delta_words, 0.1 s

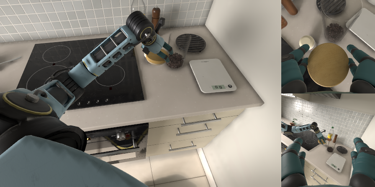R 395 166 158, -60 7 80, 77 -23 60, 112, tips 19 -66 131, 19 66 131, -19 66 131, -19 -66 131. L 81 430 550, 38 80 47, 78 0 -63, 84, tips 19 50 131, 19 -50 131, -19 -54 131, -19 54 131. Camera 1470, 0 80 59, 100 0 0

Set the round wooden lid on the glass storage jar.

R right 0 tipaway 0 L right 11 up 59 away 9 cw 8 open 1t500500500i500500500m500527500r500473500
